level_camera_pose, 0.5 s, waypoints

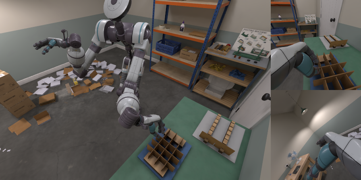R -702 351 853, -65 22 -73, -75 -7 65, 119, tips 21 -14 152, 30 130 154, 6 130 155. L 129 689 368, 40 86 -31, -64 2 -77, 16, tips 22 -40 153, 30 -76 155, 6 -76 154. Base. Camera 793, -2 67 74, 100 3 0
R324588463435522427425493565119t500500500i500500500m500500500 L532672342540586469436502423016t500500500i500500500m500500500 B500500500

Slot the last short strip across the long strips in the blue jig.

L555664343539587468434502425016
